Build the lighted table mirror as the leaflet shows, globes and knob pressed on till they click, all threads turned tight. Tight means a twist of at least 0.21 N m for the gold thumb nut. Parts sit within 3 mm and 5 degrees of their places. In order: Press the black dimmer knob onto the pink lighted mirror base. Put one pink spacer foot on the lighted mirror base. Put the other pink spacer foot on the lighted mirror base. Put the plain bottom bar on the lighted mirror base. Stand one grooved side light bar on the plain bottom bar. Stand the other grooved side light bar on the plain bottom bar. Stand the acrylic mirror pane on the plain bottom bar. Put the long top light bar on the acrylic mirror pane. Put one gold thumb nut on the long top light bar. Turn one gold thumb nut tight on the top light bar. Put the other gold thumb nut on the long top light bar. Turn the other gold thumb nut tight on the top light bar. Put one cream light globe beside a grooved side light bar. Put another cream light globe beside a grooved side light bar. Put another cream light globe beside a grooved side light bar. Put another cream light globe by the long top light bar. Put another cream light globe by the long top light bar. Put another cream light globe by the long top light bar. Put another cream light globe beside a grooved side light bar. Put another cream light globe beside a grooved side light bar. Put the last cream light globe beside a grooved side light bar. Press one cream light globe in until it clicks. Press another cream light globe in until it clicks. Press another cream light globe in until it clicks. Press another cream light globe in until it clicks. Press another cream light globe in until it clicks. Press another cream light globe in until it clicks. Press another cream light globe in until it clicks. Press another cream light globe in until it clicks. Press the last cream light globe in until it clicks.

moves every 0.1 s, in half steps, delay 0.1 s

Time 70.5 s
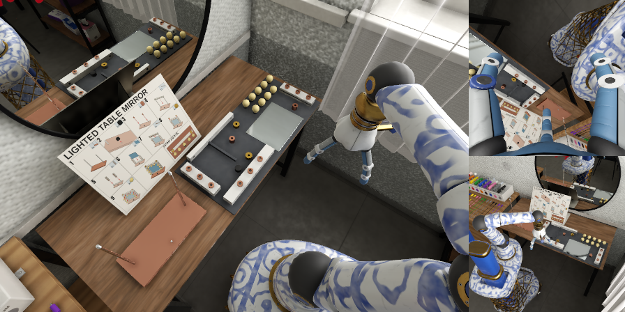C559 R567641333500600501459501409142t500418647i571541647m429541647e571574252

hold
R497498500500502500500
R488496508503506497500
R471496517507514495500e463488505
R454498528509524492500e437480511
R434506538511534491500e421478523
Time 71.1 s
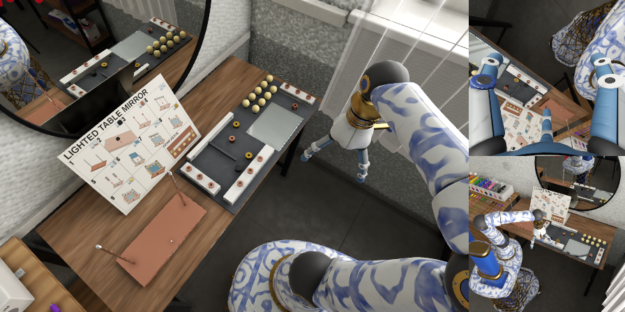C559 R565640335502600503455504411142t500418647i571541647m429541647e567573253

R421524550509540492500e415480539
R414548555507544495500e413484557
R411572555504546501500e418492572
R414590549500548506500
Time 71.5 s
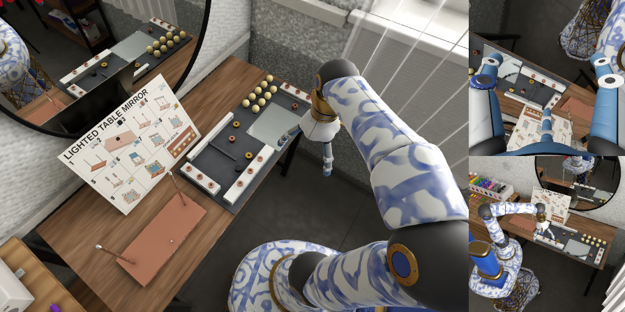C559 R549644345509599508433512427142t500418647i571541647m429541647e550569261

R422600540496546510500
R433596531494542513500e470512580
R446582519494536513500e486514567
R464562511497528513500e499512550
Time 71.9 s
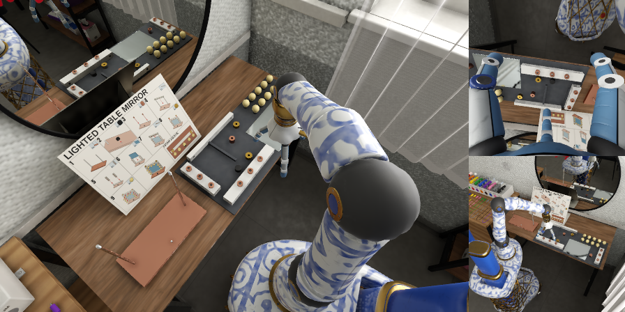C559 R531666354505600502411505455142t500418647i571541647m429541647e538571282

R475536504498516509500
hold
R497502500
R501500498
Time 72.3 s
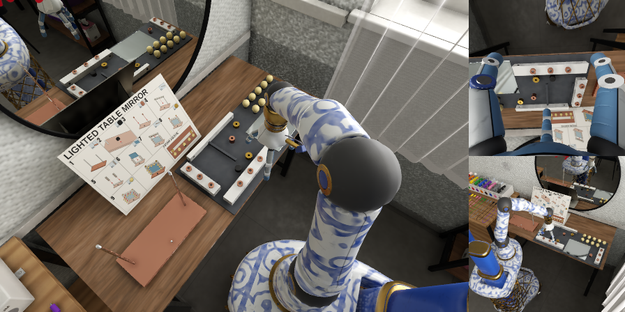C559 R527672355501600500407501464142t500418647i571541647m429541647e538572286

hold
hold
hold
R486510509t500505500i495497500m505497500
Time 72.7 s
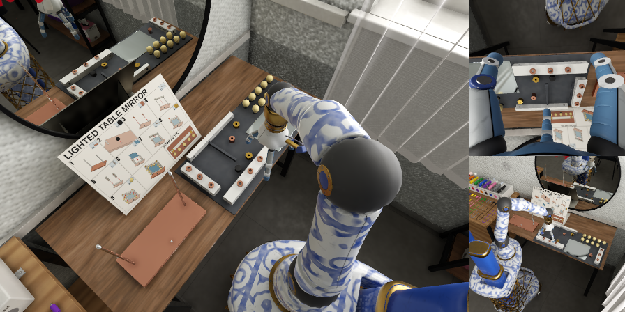C559 R527673355500600500407500464142t500418647i571541647m429541647e538572286

R470524519t500511500i491495500m509495500
R451544529t500512500i490494500m510494500
R437558532t500510500i491495500m509495500
R430572531t500507500i491495500m509495500
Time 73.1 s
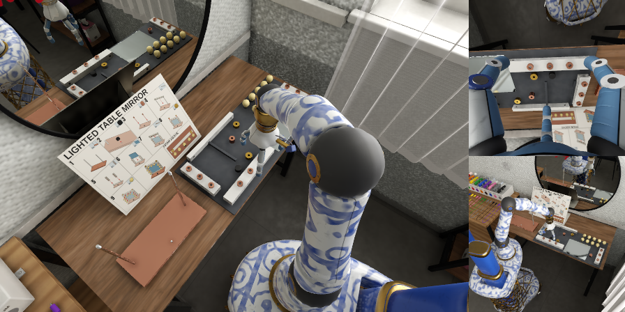C559 R518681360501600500407500464123t500431647i560535647m440535647e534575295

R427580529502502501500t500505500i491495500m509495500
R439582521t500505500i491495500m509495500
R455574511t500506500i491495500m509495500
R478556504t500507500i491494500m509495500
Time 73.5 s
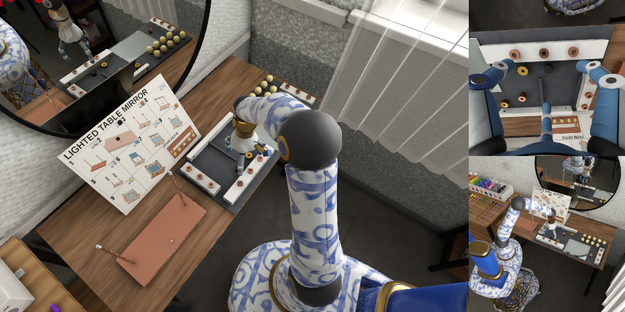C559 R506695365500600500407500464105t500437647i551529647m449529647e528581305

R492538501t500508500i491494500m509494500
R498520499t500508500i490494500m510494500
Rt500508500i490494500m510494500
Rt500508500i489494500m511494500
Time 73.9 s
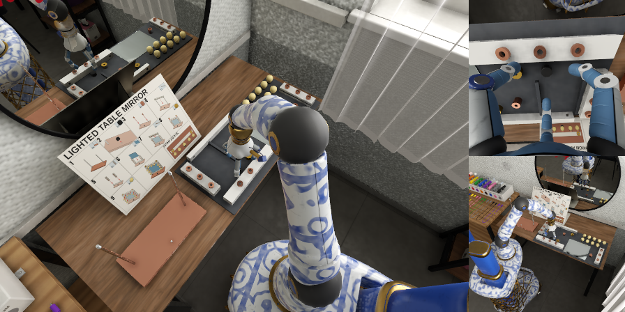C559 R504702365500600500407500464081t500446647i540523647m460523647e525585311

Rt500508500i489494500m511494500
Rt500511500i489494500m511494500
Rt500512500i495497500m505497500
Rt500512499i495497499m505497499
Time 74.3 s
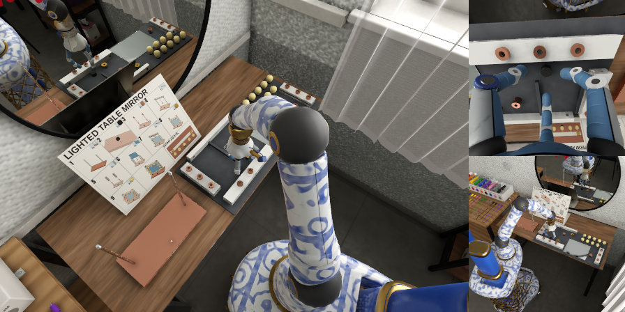C559 R504702365500600500407500464055t500457647i528516647m472516647e525585310

Rt500512499
Rt500505498i491495497m509495497
Rt500514495i478488490m522487490
R500508500t500503501i500501501m500500501
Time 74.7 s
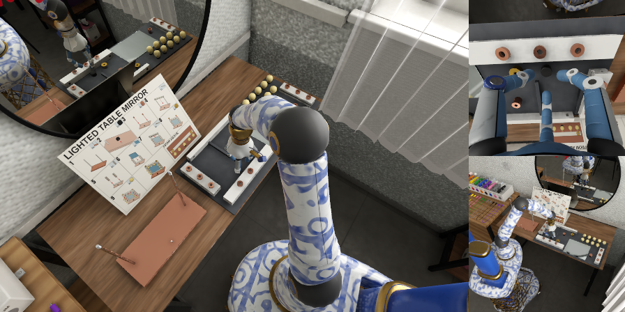C559 R504702365500600500407500464038t500470646i522512645m478512645e525585310

R497530503t500508499i494496498m506496498
R496550505t500496503i512507505m488507505
R496554505
R499542502
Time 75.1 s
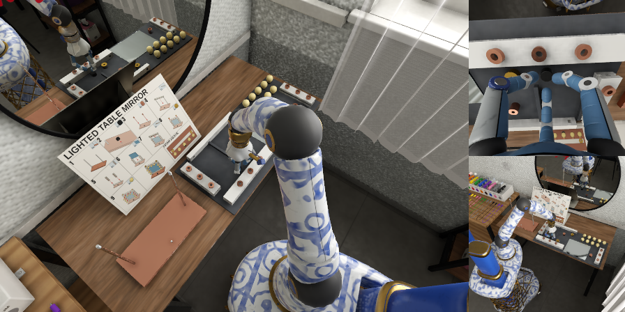C559 R503711366500600500407500464033t500474646i520512646m480512646e523589315

R500522500
hold
R500500500
Rt500504500i497498500m503498500
Rt500510500i492495500m508495500
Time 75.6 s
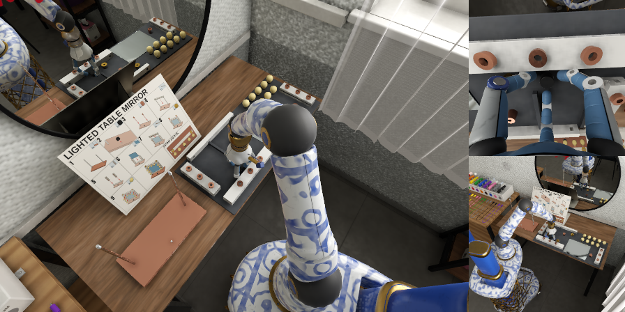C559 R503714366500600500407500464040t500472647i524514647m476514647e523591317

Rt500512500i490494500m511494500
Rt500505499i496498499m504498499
Rt500512494i485491492m515491492
Rt500523487i471483480m529483480
